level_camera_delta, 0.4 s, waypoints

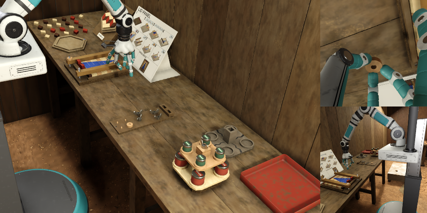R -141 924 1723, -2 100 -3, 69 3 73, 22, tips 0 -19 146, 89 -29 145, 11 16 147, -11 14 146, -89 -29 145. Base. Camera 1827, 3 56 83, 100 -5 0

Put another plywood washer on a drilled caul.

R502483608507526493485t500507497i500500500m495492496r505495497l500500500 B500500500
